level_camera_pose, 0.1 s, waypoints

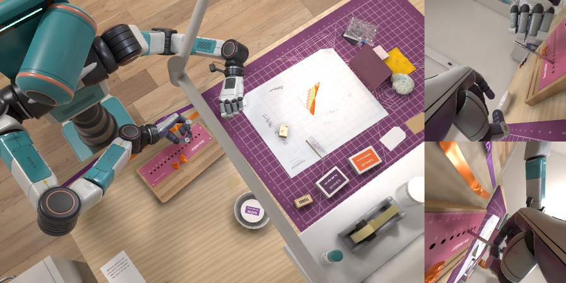R -61 1295 481, 89 37 -26, 23 12 96, 0, tips 18 39 104, 20 54 103, 7 34 78, -9 30 71, -17 31 63. L 64 1284 535, 19 71 -68, 32 61 73, 7, tips 18 -29 104, 18 -67 105, 7 -36 86, -8 -31 79, -18 -32 70. Camera 1372, 0 94 33, 100 0 0
R485824370589537474523512596000t500500500i500500500m500500500r500500500l500500500 L516821384519571432532561573007t500500500i500500500m500500500r500500500l500500500

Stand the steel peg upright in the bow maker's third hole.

R485824370589537474523511597000t500503498i500498499m500500499r499500499 Li501500499m500500501
